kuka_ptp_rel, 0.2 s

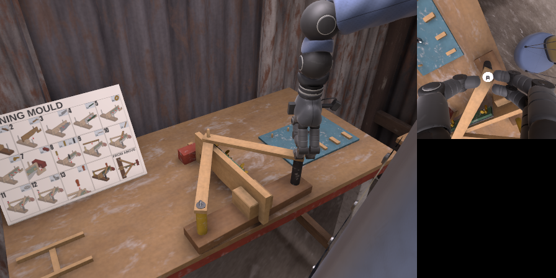R joints 100 67 -116 125 -73 -8 1, 562 -404 974, 1 1 -100, -82 57 0, 22, tips 0 -23 158, 15 21 160, -15 22 160. Torso joints 831. Base. Camera 58 247 1593, 67 -45 -59, -58 -82 -3

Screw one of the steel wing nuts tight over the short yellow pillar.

PTP_REL {A1 1.58, A2 0.22, A3 0.33, A4 0.64, A5 -1.25, A6 1.32, A7 0.57}
GRIP(22.4)
SET_torso({t1 -4.2})
